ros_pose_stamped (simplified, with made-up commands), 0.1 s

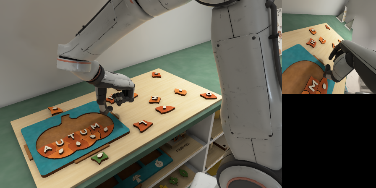R 525 -185 867, 0 -4 -100, -19 -98 4, 12, tips 25 43 155, 25 90 157, 9 62 104, -14 57 88, -30 56 80. Base. Camera 110 336 1313, 43 -75 -50, -87 -49 -3
pose: {position: {x: 0.5251, y: -0.1853, z: 0.8673}, orientation: {x: 0.995, y: -0.096, z: 0.003, w: 0.021}}
gripper: {position: 0.0117}
thumb: {thumb_x: 0.0245, thumb_y: 0.0427, thumb_z: 0.1548}
index: {index_x: 0.0250, index_y: 0.0897, index_z: 0.1569}
middle: {middle_x: 0.0093, middle_y: 0.0617, middle_z: 0.1036}
ring: {ring_x: -0.0139, ring_y: 0.0572, ring_z: 0.0885}
little: {little_x: -0.0305, little_y: 0.0559, little_z: 0.0801}
base: {forward: 0.0000, left: 0.0000, turn_left: 0.000}

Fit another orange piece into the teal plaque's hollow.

pose: {position: {x: 0.5033, y: -0.2463, z: 0.8676}, orientation: {x: 1.000, y: -0.013, z: 0.004, w: 0.027}}
gripper: {position: 0.0116}
thumb: {thumb_x: 0.0245, thumb_y: 0.0431, thumb_z: 0.1548}
index: {index_x: 0.0243, index_y: 0.0891, index_z: 0.1568}
middle: {middle_x: 0.0083, middle_y: 0.0617, middle_z: 0.1056}
ring: {ring_x: -0.0139, ring_y: 0.0572, ring_z: 0.0915}
little: {little_x: -0.0298, little_y: 0.0546, little_z: 0.0829}
base: {forward: -0.0001, left: -0.0001, turn_left: 0.000}
